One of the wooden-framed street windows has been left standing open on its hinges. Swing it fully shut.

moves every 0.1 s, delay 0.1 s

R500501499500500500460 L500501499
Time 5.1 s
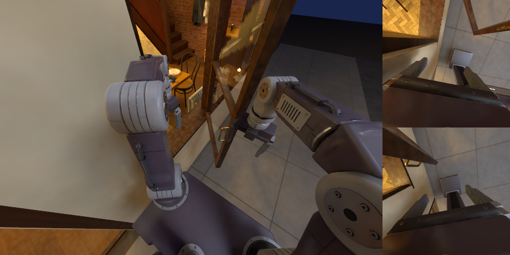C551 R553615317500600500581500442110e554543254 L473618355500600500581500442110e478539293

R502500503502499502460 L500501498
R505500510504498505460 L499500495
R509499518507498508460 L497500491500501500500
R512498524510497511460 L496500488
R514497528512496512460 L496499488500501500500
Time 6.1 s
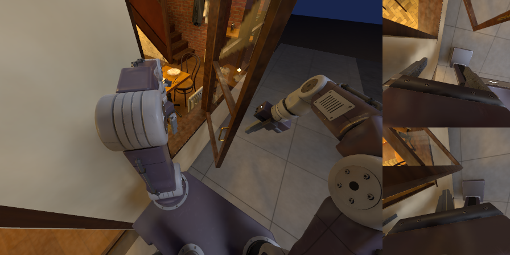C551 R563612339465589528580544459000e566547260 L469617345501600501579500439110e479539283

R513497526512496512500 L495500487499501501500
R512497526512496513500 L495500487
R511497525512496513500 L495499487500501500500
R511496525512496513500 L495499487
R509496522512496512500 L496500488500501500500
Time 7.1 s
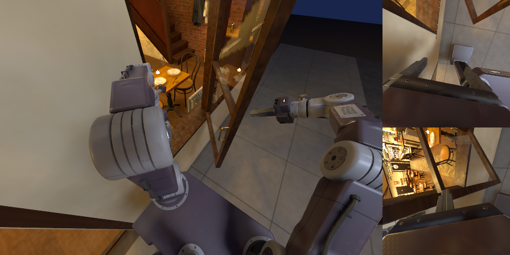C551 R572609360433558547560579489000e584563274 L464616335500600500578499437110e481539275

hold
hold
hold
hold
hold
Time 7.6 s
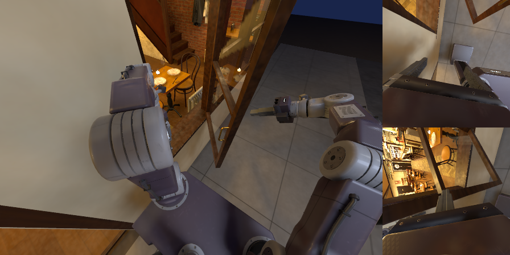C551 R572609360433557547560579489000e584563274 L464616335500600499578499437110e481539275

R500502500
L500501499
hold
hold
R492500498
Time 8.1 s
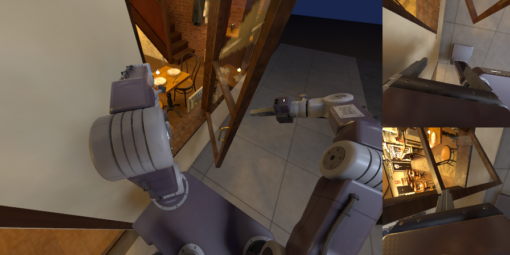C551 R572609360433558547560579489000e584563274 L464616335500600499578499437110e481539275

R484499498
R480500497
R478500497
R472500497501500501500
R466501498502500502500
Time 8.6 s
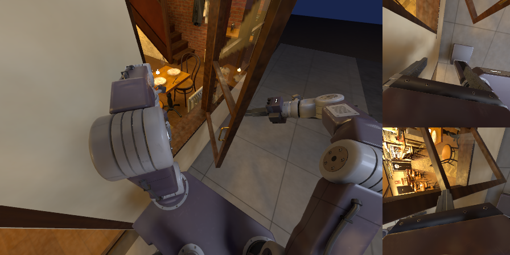C551 R562608359433557548560579489000e578558272 L464616335500600499578499437110e481539275

R456501498503499503500
R449500499504499504500
R446500500504499504500
R447501502503500503500
R448501504503499503500 L500501499
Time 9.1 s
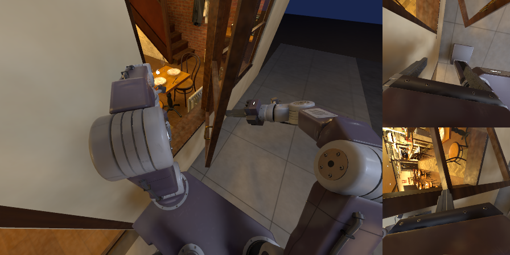C551 R537609360430550552555583494000e567552268 L464616335500600499578499437110e481539275

R448500505504499504500
R448500507504499504500
R448500509504499504500
R448501511504499504500
R449501512504499504500
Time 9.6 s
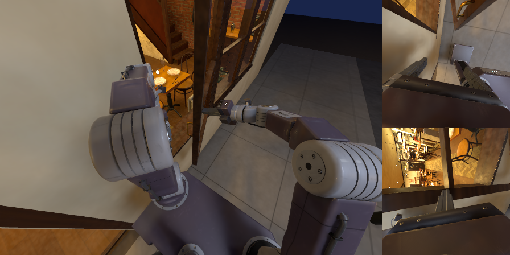C551 R510608365427542554550587501000e557552271 L464616335500600499578500437110e481539275

R449501514504499504500
R450500517504499503500
R450500519504500504500
R451500520504500504500
R453500522504500504500
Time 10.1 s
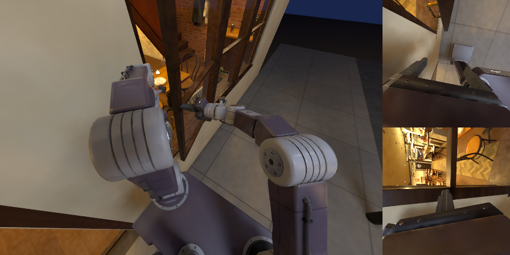C551 R484609374425534556545589507000e546560279 L464616335500600500578500437110e481539275

R454500523505500504500
R459500522504500504500
R465500520504500503500
R472500518503500502500
R478500514503500502500
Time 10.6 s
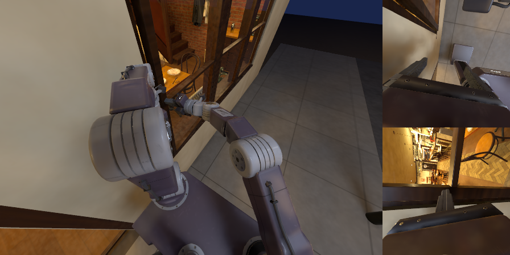C551 R464609385423527558541591512000e536574287 L464616335500600500578500437110e481539275

R484500511502500502500
R489500509502500502500
R493500506
R495500505
hold
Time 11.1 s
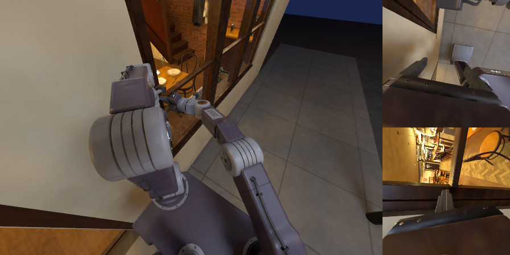C551 R458609389422524558539591514000e532582291 L464616335500600500578500437110e480539276

L498502503500500500500
hold
hold
R503500499
R512500493
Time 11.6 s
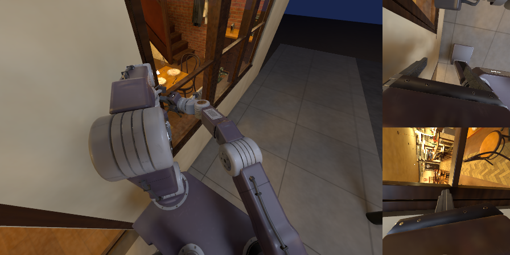C551 R459608389422523558538591514000e533580290 L464616335500600500578500437110e481539275

R526502483
R536500475500500500540
R537499473500500500540 L503500497
R531500477500500500540
R521501484500499500540
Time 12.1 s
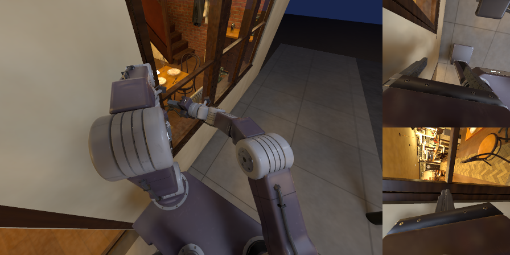C551 R474608378423523559538591514030e541565283 L464616335500600500577500437110e481539275

R513501490499499500540
R507501495499500500540
R503501498500500500540
R501501499500499500530 L501500498
R501501499
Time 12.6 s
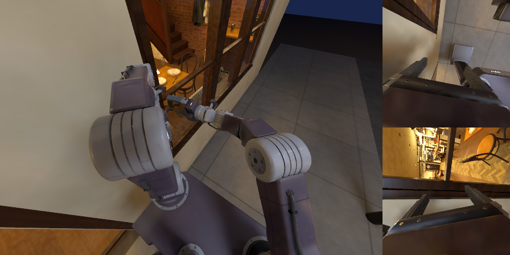C551 R478608375422523558538591514110e544563281 L464616335500600500578500437110e481539275

R501500499500500500500
hold
R500501499
hold
hold
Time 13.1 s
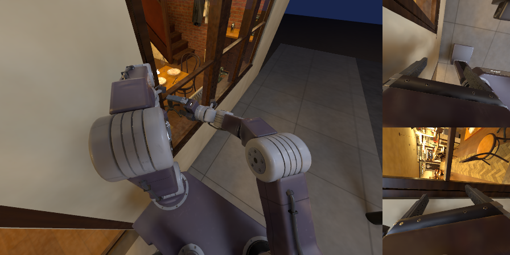C551 R478608375422523558538591514110e544562281 L464616335500600500578500437110e481539275

hold
hold
hold
hold
hold
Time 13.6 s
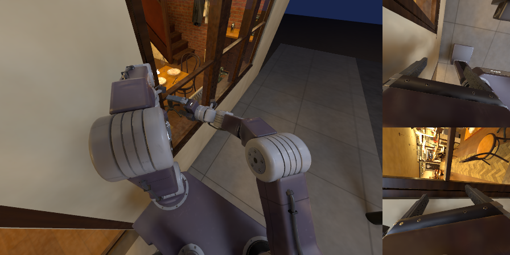C551 R478609375422523558538591514110e544563281 L464616335500600500578500437110e481539275

hold
hold
hold
hold
hold
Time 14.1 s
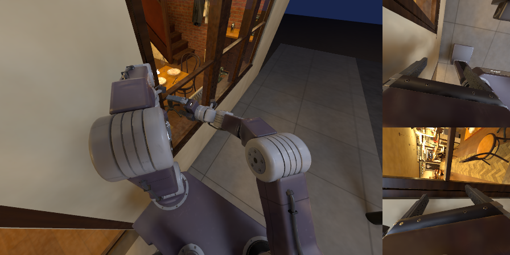C551 R478608375422523558538591514110e544563281 L464616335500600500578500437110e481539275

done
